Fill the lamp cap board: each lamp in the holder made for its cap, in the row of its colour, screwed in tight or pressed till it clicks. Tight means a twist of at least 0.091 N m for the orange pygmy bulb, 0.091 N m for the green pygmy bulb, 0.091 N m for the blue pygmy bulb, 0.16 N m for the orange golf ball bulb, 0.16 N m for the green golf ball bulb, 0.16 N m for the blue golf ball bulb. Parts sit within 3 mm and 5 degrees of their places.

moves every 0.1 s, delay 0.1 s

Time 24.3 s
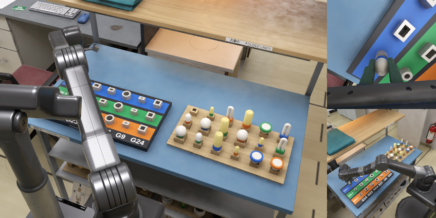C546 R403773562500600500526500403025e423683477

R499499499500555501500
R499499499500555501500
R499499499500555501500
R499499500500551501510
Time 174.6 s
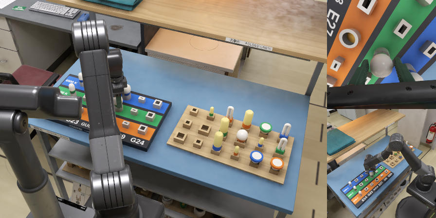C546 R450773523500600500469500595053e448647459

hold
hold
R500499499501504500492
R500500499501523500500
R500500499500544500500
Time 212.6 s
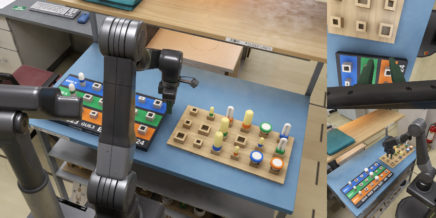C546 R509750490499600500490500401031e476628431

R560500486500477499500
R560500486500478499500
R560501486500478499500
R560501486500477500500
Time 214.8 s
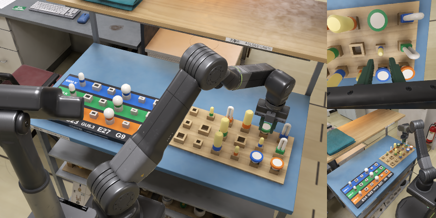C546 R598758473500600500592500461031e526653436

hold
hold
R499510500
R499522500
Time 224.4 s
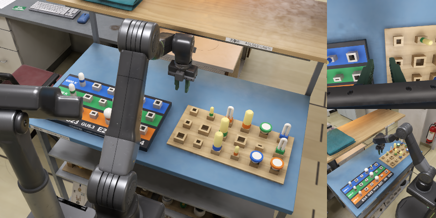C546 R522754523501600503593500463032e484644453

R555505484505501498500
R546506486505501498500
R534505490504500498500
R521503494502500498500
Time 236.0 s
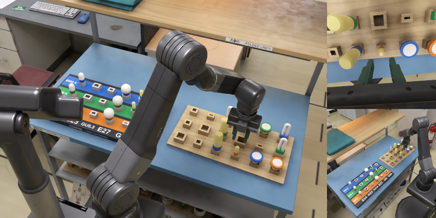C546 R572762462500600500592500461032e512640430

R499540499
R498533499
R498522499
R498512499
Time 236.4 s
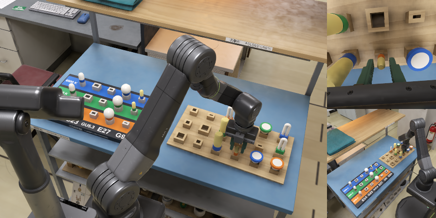C546 R572776462500600500592500461032e518646435

R499506499500500500469
hold
hold
hold
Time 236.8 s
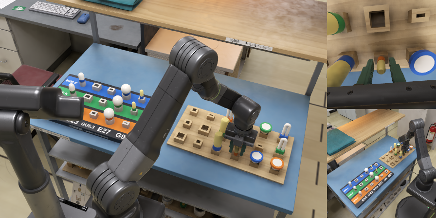C546 R572778461500600500592500461021e519648436

hold
hold
R499497500
R499489500
R499479500
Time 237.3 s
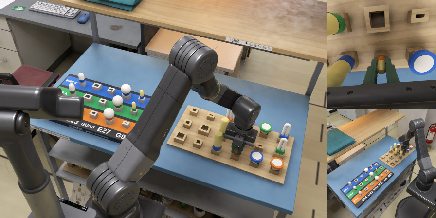C546 R572777462500600500592500461016e518647436

R498467499
R497458500
R487453503
R475452508
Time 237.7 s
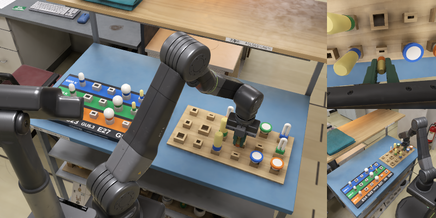C546 R571762462500600500592500461016e513641431

R462459512500499500500
R454468515
R449477517
R446484517
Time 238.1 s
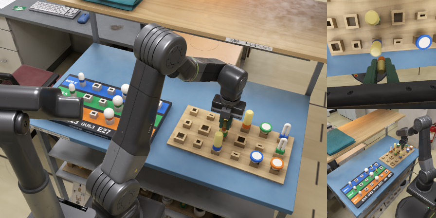C546 R554746467500600500593500462016e497631424

R444490518
R443494518
R443497518500499501500
R443499519
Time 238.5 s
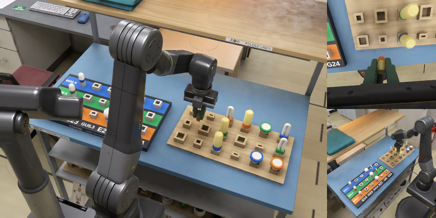C546 R530742475500600500593499462016e483626421

R444500519501499500500
R444501519
R443503518
R443505519
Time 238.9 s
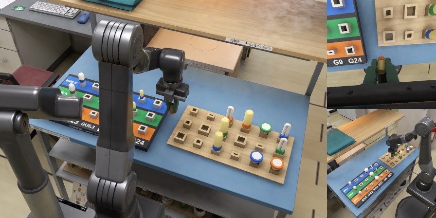C546 R505742483501600500593499463016e473624420

R444508519500499501500
R445512519
R446515518
R448516518
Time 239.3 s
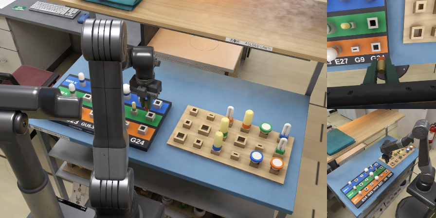C546 R477747491501600499593499464016e463625425

R455516515
R465514512501499501500
R477510508
R487506504
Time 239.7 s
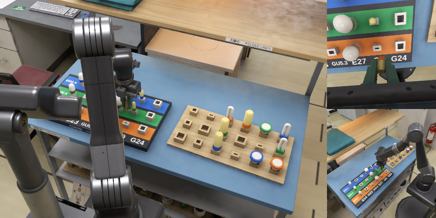C546 R462753496500600500594500465016e457628430

R494503501
hold
hold
hold
hold
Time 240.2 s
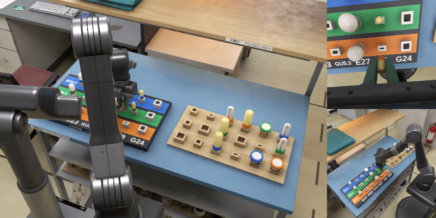C546 R460754497500600500594500465016e456629432

hold
R502500499
hold
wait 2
R500507499
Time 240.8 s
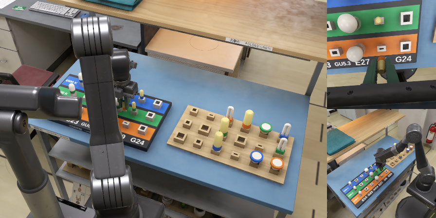C546 R460754497500600500594500465016e456629432

R500516498
R500524498
R500527499
R500525500
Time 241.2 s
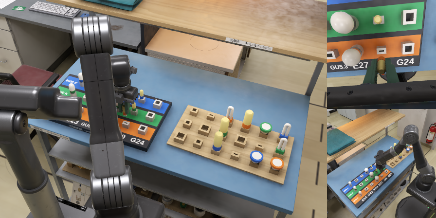C546 R460762497500600500594500465016e455631437

R501520499
R501514498
R500509498
R500507499
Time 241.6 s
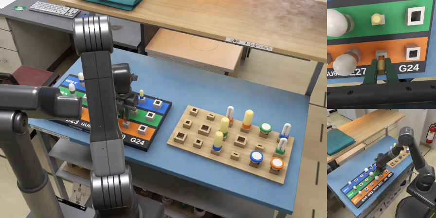C546 R460771497500600500594500465016e453636444

R501507499
R501507499
R500507499
R500510499
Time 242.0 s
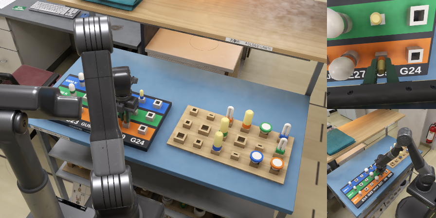C546 R460774497500600500594500465016e453637446

R500511499
R500505499
R501498499
R501497499
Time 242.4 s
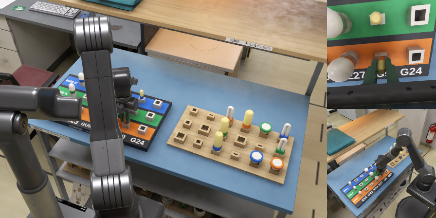C546 R460774497500600500594500465016e453638447

hold
hold
R500497499500500500516
hold
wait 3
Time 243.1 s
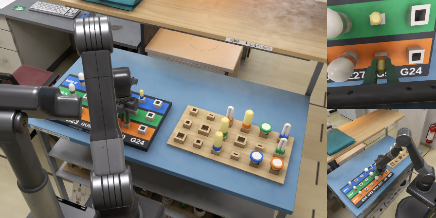C546 R460774497500600500594500465022e453638447

hold
R501494499
R501484499
R502473498
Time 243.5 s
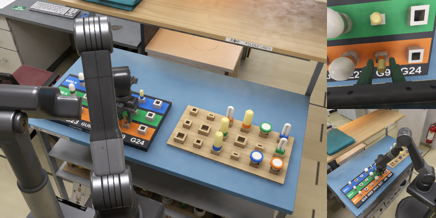C546 R460773497500600500594500465032e453637446

R505463497
R516460493500500500533
R531462487
R544469483500501500500
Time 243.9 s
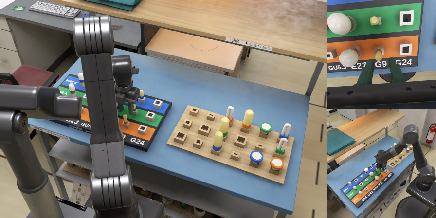C546 R463758496500600500594500465032e457630435

R551477481
R555484481
R556490480
R556494479
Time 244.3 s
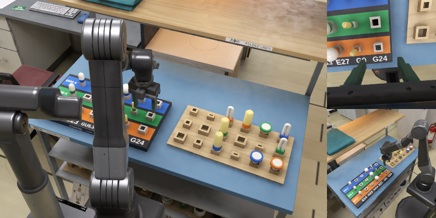C546 R488747488499600501593501464065e468625423

R557497479
R557500479500501499500
R557501479
R557500480
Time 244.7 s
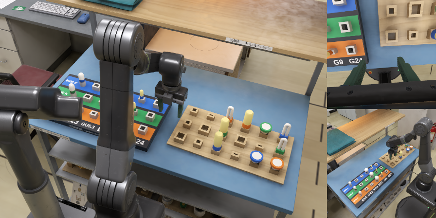C546 R512746479499600501593501464065e477625421

R557500480
R557501479499501499500
R557502479
R556505480
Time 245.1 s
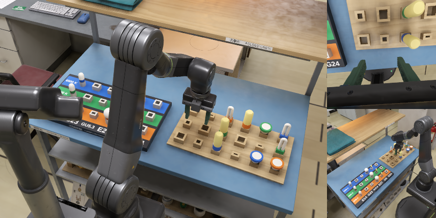C546 R534746472499600500593501463065e486627422

R556509480
R555512480
R554516480500501499500
R553520481
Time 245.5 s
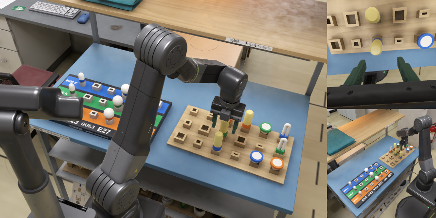C546 R559749464499600500593501463065e500631424

R552524482
R546524483
R537522486
R526517490500501499500
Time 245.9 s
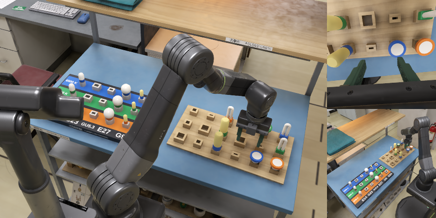C546 R581759457499600500592501462065e517641427

R515511494
R507505497
R502501498
hold
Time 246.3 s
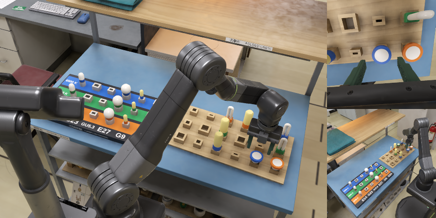C546 R590764454500600500592500461065e524646428

hold
hold
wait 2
R497499500
hold
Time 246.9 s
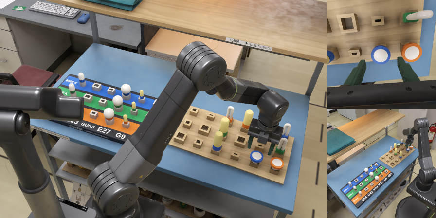C546 R590764454500600500592500461065e524646428

hold
R499499500
hold
R499500500
R499504500
R499510499
